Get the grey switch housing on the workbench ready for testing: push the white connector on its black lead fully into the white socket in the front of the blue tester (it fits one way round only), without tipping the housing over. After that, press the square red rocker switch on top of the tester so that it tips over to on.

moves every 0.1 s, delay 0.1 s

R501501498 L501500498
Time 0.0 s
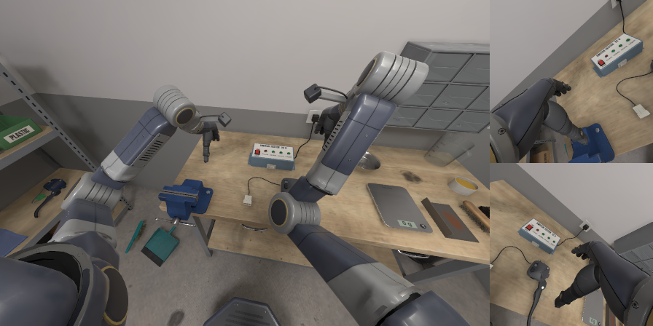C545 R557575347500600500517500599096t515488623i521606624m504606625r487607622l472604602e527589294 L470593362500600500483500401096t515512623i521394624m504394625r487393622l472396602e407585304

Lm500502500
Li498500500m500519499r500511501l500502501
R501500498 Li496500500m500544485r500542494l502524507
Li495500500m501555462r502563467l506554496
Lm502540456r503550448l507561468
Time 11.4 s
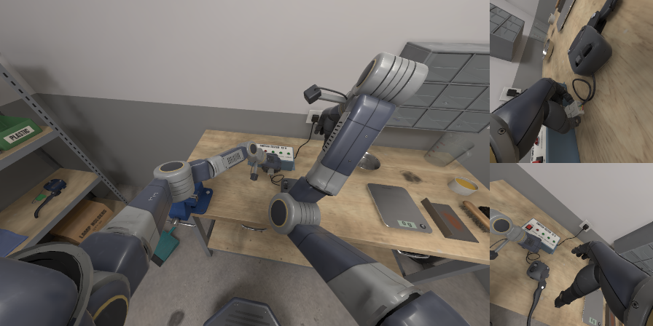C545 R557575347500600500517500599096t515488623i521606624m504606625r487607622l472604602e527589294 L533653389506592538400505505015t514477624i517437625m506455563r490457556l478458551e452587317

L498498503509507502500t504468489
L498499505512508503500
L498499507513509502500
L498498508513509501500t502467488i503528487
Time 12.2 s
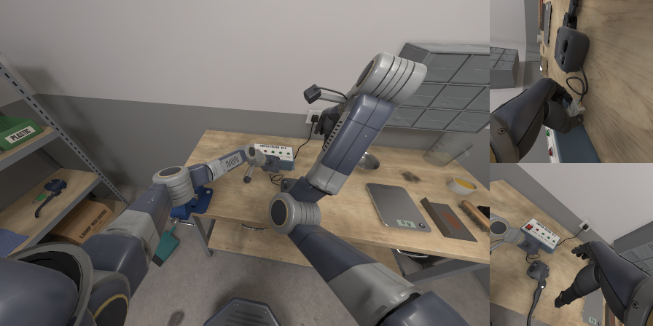C544 R557575348500600500517500599096t515488623i521606624m504606625r487607622l472604602e527589295 L533653393515578560405494532014t522475624i516436625m506455563r490457556l478458551e451591317

L495497516506505503500t496470490i505531486
L495497516504502502500
hold
hold
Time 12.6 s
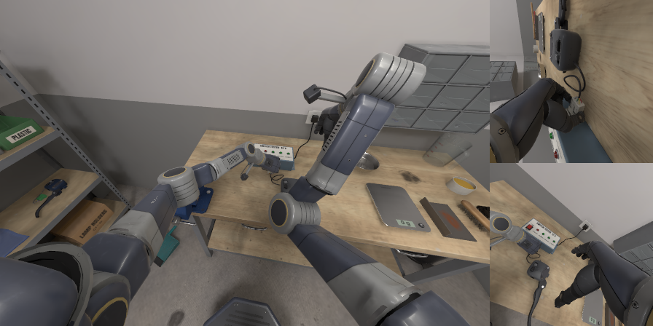C544 R557575348500600500517500599096t515488623i521606624m504606625r487607622l472604602e528589296 L534653395518577561409490540013t527473623i516435625m506455563r490457556l478458551e455591318

hold
hold
hold
L495498511503494498500
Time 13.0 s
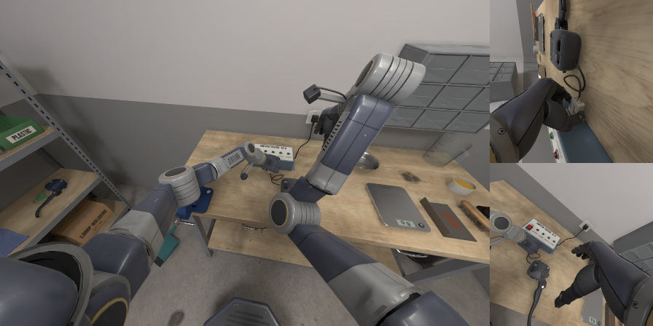C544 R557575348500600500517500599096t515488623i521606624m504606625r487607622l472604602e528589296 L534653395518577561409490540013t527472623i516435625m506455563r490457556l478458551e455591318

L495499507502490495500e494502501
L495499504501489495500
L496499502501490495500
L496499502
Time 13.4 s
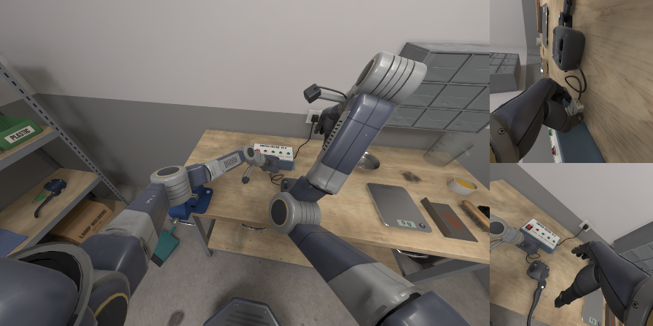C545 R557575348500600500517500599096t515488623i521606624m504606625r487607622l472604602e527589295 L533653393515576563404496529014t522474624i515435625m506455563r490457556l478458551e447591317

R500500499 L496499503501497499500
hold
R500501499
Lt499477493i504525491
